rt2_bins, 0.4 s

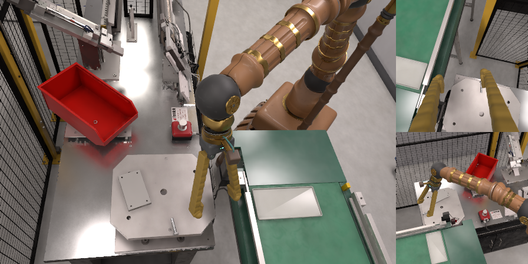R 4 966 354, -34 17 -93, 40 91 2, 98. Camera -67 1309 1120, 26 -52 -81, -77 -62 14

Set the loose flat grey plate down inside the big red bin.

0 190 142 90 128 141 117 76
